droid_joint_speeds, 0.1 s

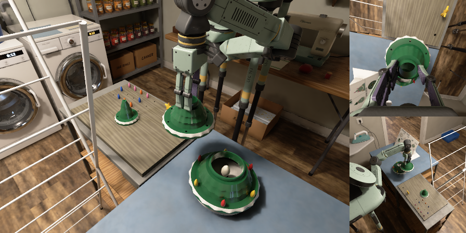R joints -68 112 67 86 -111 -113 55, 689 175 272, 0 2 -100, -99 -14 -1, 49. Torso joints 604. Base. Camera 1077 446 591, -59 -49 -63, -64 77 1

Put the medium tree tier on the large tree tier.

[-0.16, -0.04, 0.11, -0.23, 0.09, 0.04, 0.51, 0.76, -0.004, 0.000, 0.000, 0.00]
